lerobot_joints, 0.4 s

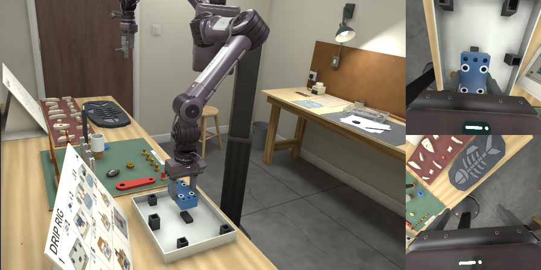R joints 134 30 -128 97 -73 35 149, 504 -182 393, 0 0 -100, 0 -100 0, 110. L joints 73 125 -124 97 -41 5 7, 64 608 84, 0 -1 -100, 82 58 0, 54. Torso joints 894. Base. Camera -58 1468 655, 8 -92 -39, -99 -12 8
{"right_j1.pos": 134.2, "right_j2.pos": 30.5, "right_j3.pos": -128.3, "right_j4.pos": 97.3, "right_j5.pos": -72.8, "right_j6.pos": 35.1, "right_j7.pos": 149.4, "right_grip.pos": 100, "left_j1.pos": 72.8, "left_j2.pos": 124.9, "left_j3.pos": -123.8, "left_j4.pos": 97.4, "left_j5.pos": -41.3, "left_j6.pos": 4.6, "left_j7.pos": 6.5, "left_grip.pos": 49, "t1.pos": 893.7, "forward.pos": 0.0, "left.pos": 0.0, "turn_left.pos": 0.0}

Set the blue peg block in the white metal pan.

{"right_j1.pos": 134.4, "right_j2.pos": 30.5, "right_j3.pos": -128.3, "right_j4.pos": 97.2, "right_j5.pos": -73.0, "right_j6.pos": 35.3, "right_j7.pos": 149.1, "right_grip.pos": 100, "left_j1.pos": 76.2, "left_j2.pos": 121.3, "left_j3.pos": -131.7, "left_j4.pos": 88.3, "left_j5.pos": -36.5, "left_j6.pos": 8.3, "left_j7.pos": 4.2, "left_grip.pos": 40, "t1.pos": 891.8, "forward.pos": -0.2, "left.pos": 0.1, "turn_left.pos": 0.0}
